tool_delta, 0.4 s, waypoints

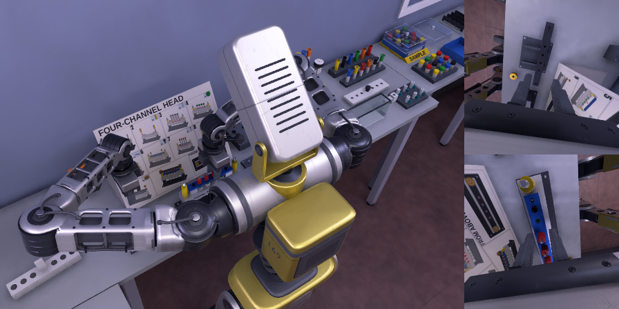R -26 1089 849, 0 100 0, 56 0 -83, 27. L -267 1029 714, 0 100 0, -56 0 83, 36. Base. Camera 1216, 2 76 65, 100 -3 0

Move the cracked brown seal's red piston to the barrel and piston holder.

R500500494500500500473 L500500500500500500500 B500500500
